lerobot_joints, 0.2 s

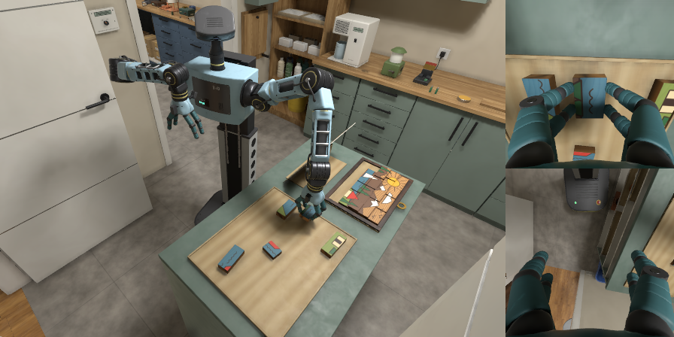R joints 111 14 -82 101 113 -98 1, 348 28 1169, 0 0 -100, 0 100 0, 112, tips 19 -66 131, 19 66 131, -19 66 131, -19 -66 131. L joints -15 128 -42 101 -41 36 50, 305 567 923, 0 0 -100, 25 97 0, 39, tips 19 28 131, 19 -28 131, -19 -28 131, -19 28 131. Torso joints 747. Base. Camera 1062 682 1787, -67 -33 -66, -46 89 2
{"right_j1.pos": 111.2, "right_j2.pos": 13.6, "right_j3.pos": -82.2, "right_j4.pos": 101.3, "right_j5.pos": 113.0, "right_j6.pos": -98.0, "right_j7.pos": 0.8, "right_grip.pos": 100, "right_thumb_x.pos": 18.6, "right_thumb_y.pos": -65.8, "right_thumb_z.pos": 131.2, "right_index_x.pos": 18.6, "right_index_y.pos": 65.7, "right_index_z.pos": 131.2, "right_middle_x.pos": -18.6, "right_middle_y.pos": 65.7, "right_middle_z.pos": 131.2, "right_ring_x.pos": -18.6, "right_ring_y.pos": -65.7, "right_ring_z.pos": 131.2, "left_j1.pos": -15.2, "left_j2.pos": 127.6, "left_j3.pos": -42.0, "left_j4.pos": 100.6, "left_j5.pos": -40.8, "left_j6.pos": 36.5, "left_j7.pos": 50.0, "left_grip.pos": 35, "left_thumb_x.pos": 18.8, "left_thumb_y.pos": 27.7, "left_thumb_z.pos": 130.7, "left_index_x.pos": 18.6, "left_index_y.pos": -27.9, "left_index_z.pos": 130.8, "left_middle_x.pos": -18.6, "left_middle_y.pos": -27.7, "left_middle_z.pos": 131.0, "left_ring_x.pos": -18.6, "left_ring_y.pos": 28.0, "left_ring_z.pos": 130.9, "t1.pos": 746.9, "forward.pos": 0.0, "left.pos": 0.0, "turn_left.pos": 0.0}

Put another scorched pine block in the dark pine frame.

{"right_j1.pos": 111.3, "right_j2.pos": 13.4, "right_j3.pos": -82.2, "right_j4.pos": 101.1, "right_j5.pos": 113.0, "right_j6.pos": -98.0, "right_j7.pos": 0.8, "right_grip.pos": 100, "right_thumb_x.pos": 18.6, "right_thumb_y.pos": -65.8, "right_thumb_z.pos": 131.2, "right_index_x.pos": 18.6, "right_index_y.pos": 65.7, "right_index_z.pos": 131.2, "right_middle_x.pos": -18.6, "right_middle_y.pos": 65.7, "right_middle_z.pos": 131.2, "right_ring_x.pos": -18.6, "right_ring_y.pos": -65.7, "right_ring_z.pos": 131.2, "left_j1.pos": -8.0, "left_j2.pos": 124.3, "left_j3.pos": -53.0, "left_j4.pos": 89.5, "left_j5.pos": -31.1, "left_j6.pos": 44.4, "left_j7.pos": 50.7, "left_grip.pos": 22, "left_thumb_x.pos": 18.8, "left_thumb_y.pos": 18.0, "left_thumb_z.pos": 129.0, "left_index_x.pos": 18.6, "left_index_y.pos": -12.9, "left_index_z.pos": 127.2, "left_middle_x.pos": -18.6, "left_middle_y.pos": -12.8, "left_middle_z.pos": 127.5, "left_ring_x.pos": -18.6, "left_ring_y.pos": 13.1, "left_ring_z.pos": 127.0, "t1.pos": 746.9, "forward.pos": 0.1, "left.pos": 0.0, "turn_left.pos": 0.0}
